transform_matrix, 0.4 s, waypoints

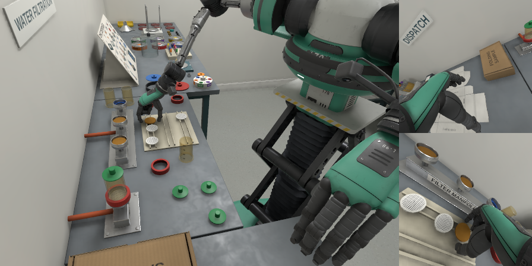R 385 -459 22, 1 -1 -100, 90 -43 2, 36, tips 14 12 124, 15 82 126, 6 43 74, -10 40 66, -22 39 60. L 440 270 287, 1 0 -100, -100 0 -1, 96, tips 15 12 123, 21 -106 124, 4 -106 125, -13 -107 122, -28 -104 102. Camera 714 330 585, -48 -64 -60, -82 57 3
right matrix: 0.427 0.904 0.011 0.385 0.904 -0.427 -0.011 -0.459 -0.005 0.015 -1.000 0.022; gripper: 0.036; thumb: 0.014 0.012 0.124; index: 0.015 0.082 0.126; middle: 0.006 0.043 0.074; ring: -0.010 0.040 0.066; little: -0.022 0.039 0.060
left matrix: 0.000 -1.000 0.008 0.440 -1.000 0.000 0.003 0.270 -0.003 -0.008 -1.000 0.287; gripper: 0.096; thumb: 0.015 0.012 0.123; index: 0.021 -0.106 0.124; middle: 0.004 -0.106 0.125; ring: -0.013 -0.107 0.122; little: -0.028 -0.104 0.102

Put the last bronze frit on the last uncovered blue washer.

right matrix: 0.427 0.904 0.012 0.385 0.904 -0.427 -0.011 -0.459 -0.005 0.016 -1.000 0.022; gripper: 0.027; thumb: 0.014 0.017 0.124; index: 0.015 0.074 0.126; middle: 0.006 0.043 0.075; little: -0.021 0.039 0.060
